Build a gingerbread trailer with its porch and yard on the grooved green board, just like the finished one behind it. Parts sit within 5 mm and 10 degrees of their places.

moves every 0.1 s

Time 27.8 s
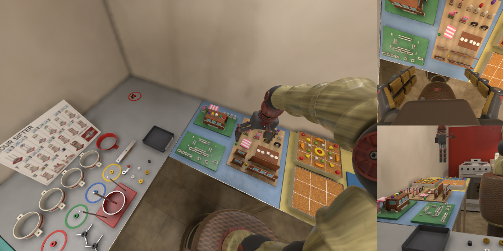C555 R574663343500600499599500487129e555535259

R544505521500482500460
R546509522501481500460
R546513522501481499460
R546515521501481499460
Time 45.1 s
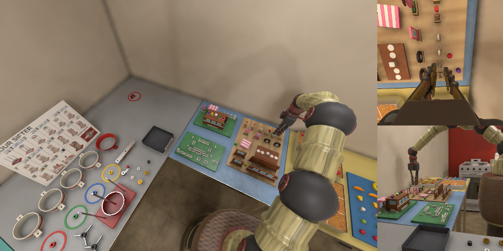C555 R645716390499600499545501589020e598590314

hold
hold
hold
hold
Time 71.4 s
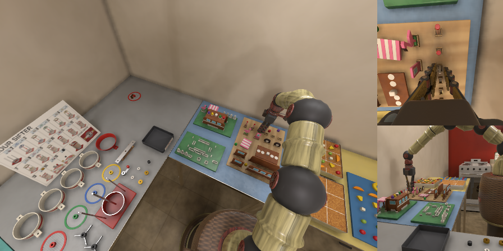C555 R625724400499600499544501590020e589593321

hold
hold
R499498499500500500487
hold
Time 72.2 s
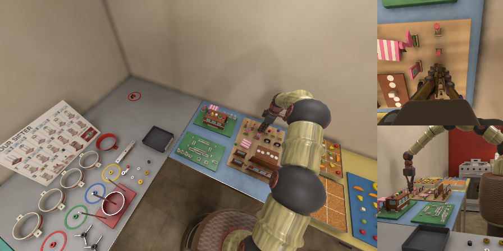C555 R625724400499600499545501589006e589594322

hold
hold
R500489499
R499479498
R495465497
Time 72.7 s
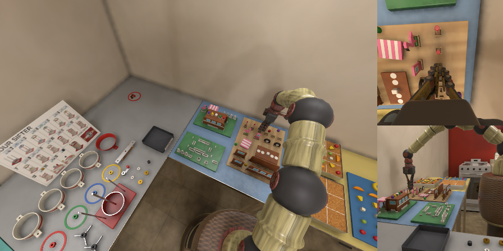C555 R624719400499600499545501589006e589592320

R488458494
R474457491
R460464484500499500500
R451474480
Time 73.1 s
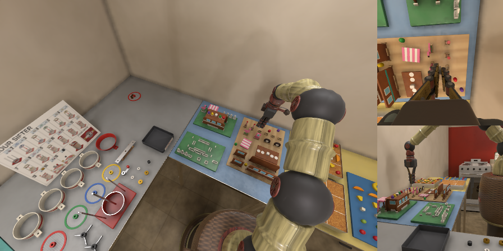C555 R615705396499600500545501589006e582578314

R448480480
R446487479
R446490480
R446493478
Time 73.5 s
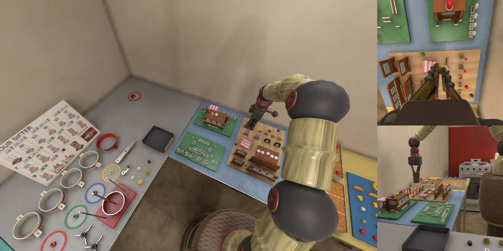C555 R591699387500600500544500590006e571566307

R446494478
R445496478499499501500
R445497479
R445500478
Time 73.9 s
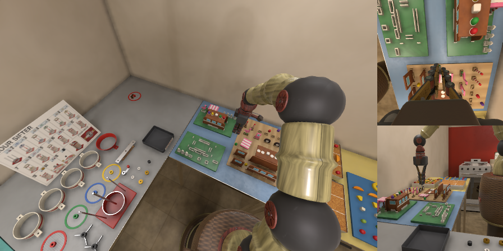C555 R572698380500600499544501590006e560559301

R446501478
R447501478
R447503478500499501500
R446504479
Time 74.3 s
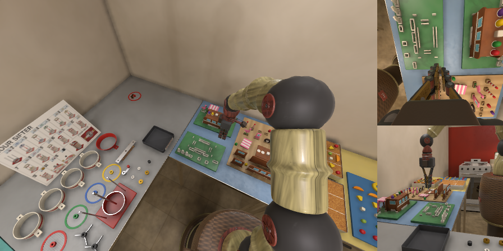C555 R550699371500600499543500590006e549555296

R446505479
R447507479
R447509478
R447510479
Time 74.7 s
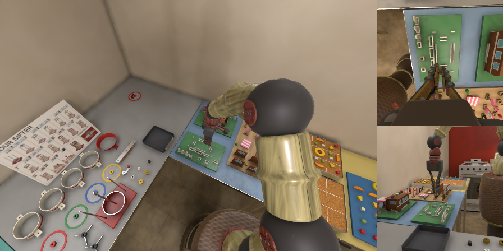C555 R525703361500600500543500590006e539555293

R448512479
R450516480500499500500
R455520481
R467525486
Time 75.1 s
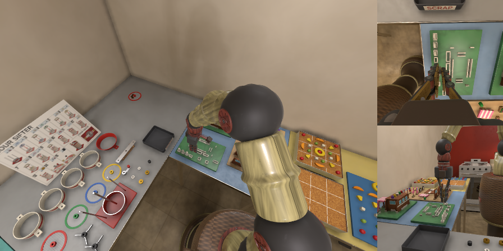C555 R507709354502600500542500591006e528557293

R481527492
R493522497
R499514499
R501506499
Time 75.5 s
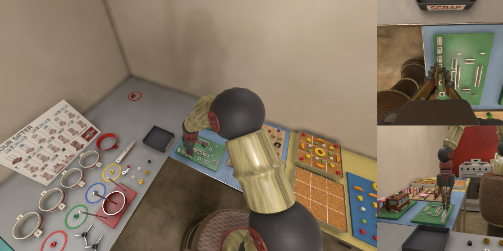C555 R502719352501600499542500591006e524563297

R501501498500500501500
hold
hold
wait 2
R502499499
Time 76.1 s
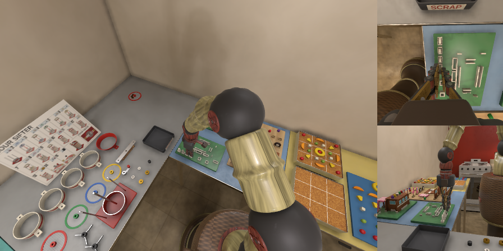C555 R502719352500600499542501591006e524563298

hold
R502498499
hold
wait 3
R501500498
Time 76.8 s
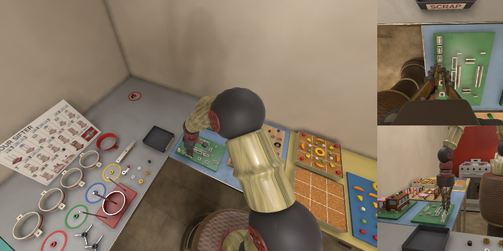C555 R503719353500600499542501591006e524563298

R501501498
R501503498
R500504499
R500504499
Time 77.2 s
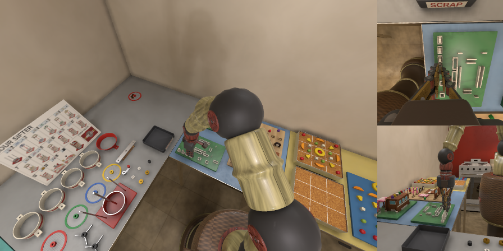C555 R503721352500600499542501591006e524564299

R500504500
R501504499
R501503499
hold
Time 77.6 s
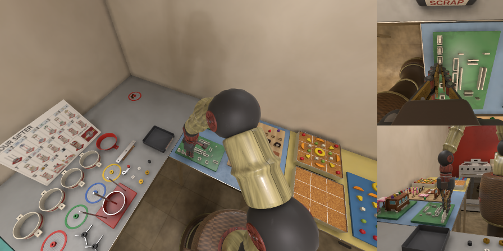C555 R503723352500600499542501591006e523566300

hold
hold
R501498499500500500510
hold
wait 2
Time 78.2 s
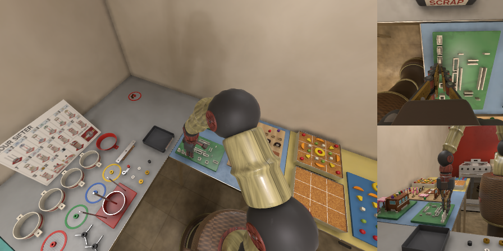C555 R503723352500600499542501591009e523566300

hold
hold
hold
hold
R500490499500500500506
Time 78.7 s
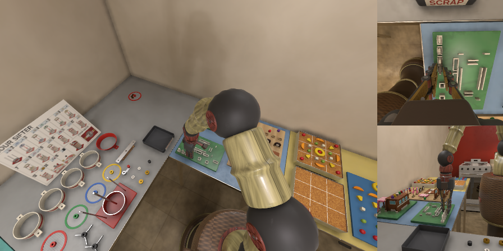C555 R503723352500600499542501591016e523566300

R501481499
R505470499
R512466499
R526469502
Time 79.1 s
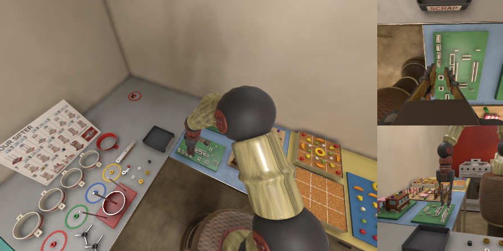C555 R505713352500600499542501591022e527559294

R541476505
R552483507
R555487507500501500500
R556490506
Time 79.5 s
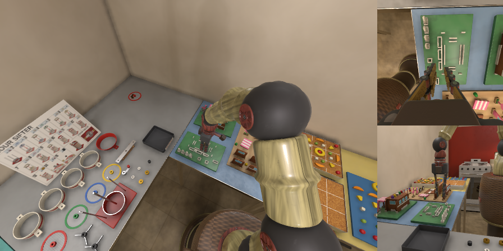C555 R526705356499600499543501590022e537554291

R556491506
R557493506
R557494506
R557495506
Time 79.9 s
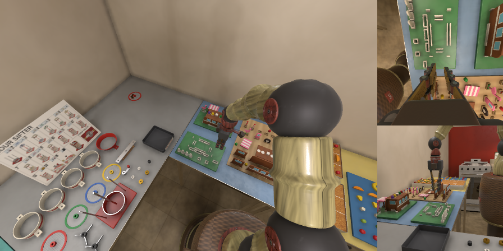C555 R549703359499600499543501590022e548553291

R557495507
R557497507
R557498507
R557498506500501499500
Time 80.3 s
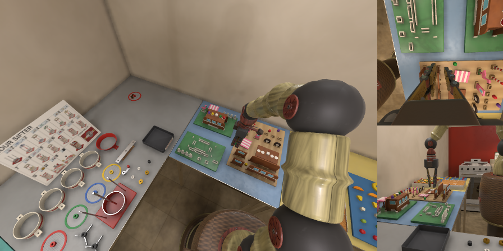C555 R571702362499600499543502590022e559555293

R558498507
R558500507
R557501507
R557501507
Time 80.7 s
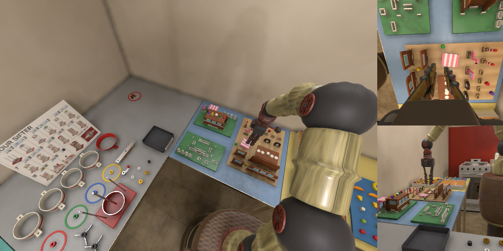C555 R594703366499600499544502590022e569558296

R557502507
R557503506
R556504506
R556505507500501499500
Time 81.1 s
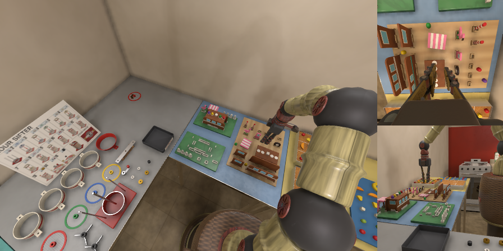C555 R614704368498600499544502590022e581564299

R556507507
R555510507
R551512506501500499500
R541516505
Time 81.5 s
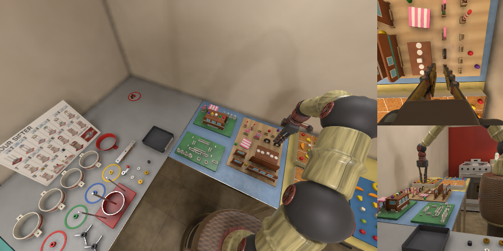C555 R639709372498600499544502590022e593573302

R530519503
R515517502
R504512501
R498505500
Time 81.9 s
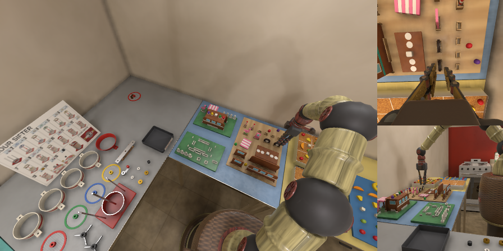C555 R645716372499600499544501590022e599580305

hold
Re504502507
hold
hold
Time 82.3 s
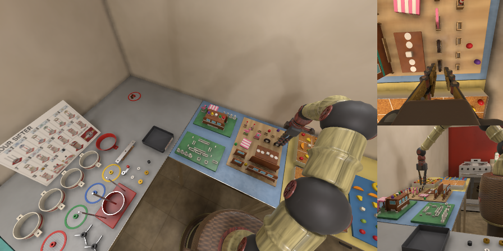C555 R645716373499600499544501590022e599580306

R498506499
R498513499
R498518499
R499516500
